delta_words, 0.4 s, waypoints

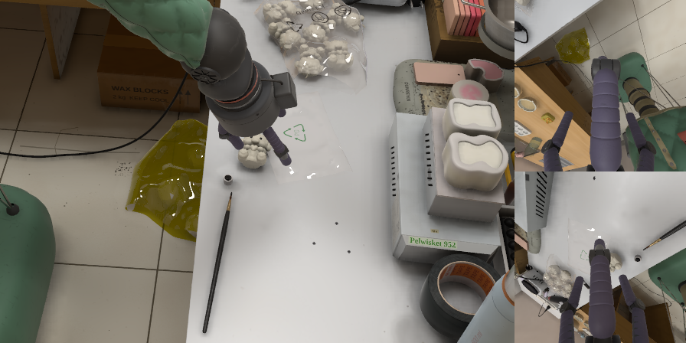R 67 752 663, 33 90 27, -38 39 -84, 71. L -159 629 926, 0 100 0, -3 0 -100, 102. Camera 838, 6 78 62, 100 -7 0

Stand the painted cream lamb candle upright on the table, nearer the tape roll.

R left 8 up 1 away 49 tipnear 7 ccw 18 tipleft 15 L right 1 tipaway 0
